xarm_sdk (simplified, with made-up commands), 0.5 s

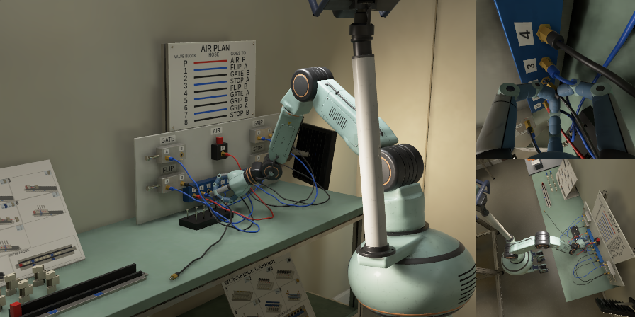R 676 -42 54, 83 28 -49, -56 41 -72, 7, tips 0 -10 129, 11 5 132, -11 5 133. Base. Camera -789 1548 659, 63 -74 -21, -76 -65 1
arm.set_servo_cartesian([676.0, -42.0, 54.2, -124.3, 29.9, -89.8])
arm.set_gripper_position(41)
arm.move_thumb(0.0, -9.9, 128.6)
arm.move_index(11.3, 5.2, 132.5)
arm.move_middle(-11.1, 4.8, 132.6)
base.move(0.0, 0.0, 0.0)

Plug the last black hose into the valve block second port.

arm.set_servo_cartesian([681.8, -45.8, 60.2, -124.0, 29.9, -89.8])
arm.set_gripper_position(0)
arm.move_thumb(0.0, -6.5, 126.6)
arm.move_index(-3.8, -1.9, 122.3)
arm.move_middle(2.8, -1.4, 122.3)
base.move(0.1, 0.0, 0.0)
